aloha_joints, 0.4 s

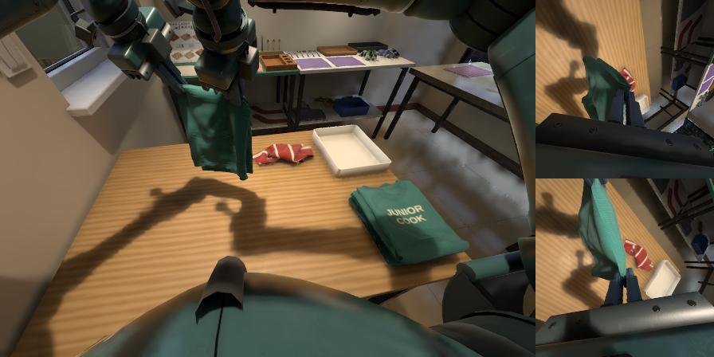R joints 120 16 -94 95 -93 90 20, 501 -20 1149, 52 -8 -85, 71 -51 48, 8. L joints 103 32 -78 82 93 -81 -71, 579 102 1149, 38 -31 -87, 74 -46 49, 6. Torso joints 383. Base. Head -10 46. Camera 109 -14 1312, 68 -12 -72, -17 -99 0
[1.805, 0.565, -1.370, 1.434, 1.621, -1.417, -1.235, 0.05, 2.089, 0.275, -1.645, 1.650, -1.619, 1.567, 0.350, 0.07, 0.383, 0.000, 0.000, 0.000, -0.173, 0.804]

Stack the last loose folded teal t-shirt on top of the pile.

[1.852, 0.516, -1.430, 1.451, 1.490, -1.397, -0.911, 0.04, 2.015, 0.387, -1.607, 1.591, -1.696, 1.433, -0.045, 0.05, 0.383, 0.000, 0.000, 0.000, -0.174, 0.805]
